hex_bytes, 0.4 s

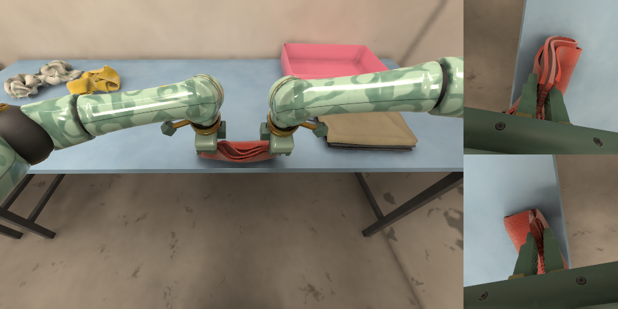R 116 411 368, 2 96 28, 1 28 -96, 9. L -60 411 371, -1 96 27, 0 -27 96, 11. Base. Head 0 50. Camera 486, 0 77 64, 100 0 0

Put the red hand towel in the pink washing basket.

8225C25FA8907FE7FDF47803A275FC72E7FC7FDF1B800800800800800
